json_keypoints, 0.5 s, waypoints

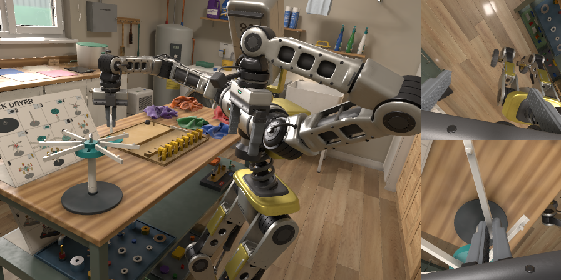R 479 -222 241, -1 0 -100, -100 1 1, 7. L 199 277 388, 0 0 -100, 0 -100 0, 110. Base. Camera 478 857 631, -31 -88 -37, -95 29 11
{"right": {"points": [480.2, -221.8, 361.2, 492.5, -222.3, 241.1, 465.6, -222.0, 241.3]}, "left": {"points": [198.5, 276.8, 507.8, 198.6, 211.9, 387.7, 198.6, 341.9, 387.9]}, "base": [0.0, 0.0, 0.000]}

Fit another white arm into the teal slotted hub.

{"right": {"points": [535.1, -157.0, 376.9, 545.1, -158.3, 256.9, 525.3, -155.9, 256.9]}, "left": {"points": [198.6, 277.0, 507.7, 198.6, 212.0, 387.7, 198.6, 342.0, 387.7]}}
